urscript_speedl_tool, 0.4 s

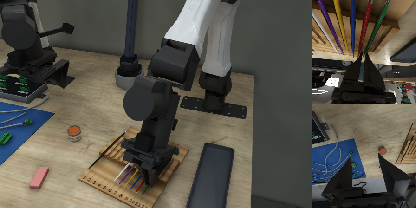R -269 349 612, 0 100 0, 95 0 -31, 75. L -7 458 383, -24 86 -44, 88 0 -48, 10. Camera 481, 0 56 83, 100 -1 0

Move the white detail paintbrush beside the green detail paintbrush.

speedl(in_tool([0.000, 0.000, 0.000, 0.00, 0.00, 0.00]), a=5) # right
rq_move(0) # right
speedl(in_tool([-0.016, -0.005, -0.045, 0.00, 0.04, 0.00]), a=5) # left
rq_move(221) # left
